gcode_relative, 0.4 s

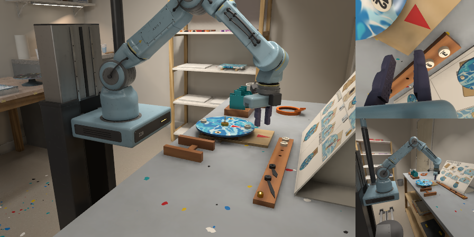R 632 -15 73, 1 0 -100, 64 77 0, 27. Base. Camera 766 -926 364, -42 86 -30, 90 43 -1

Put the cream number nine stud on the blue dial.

G91 G1 X44.9 Y-16.3 Z-13.8 A-0.3 B0.7 C33.5 S27.3
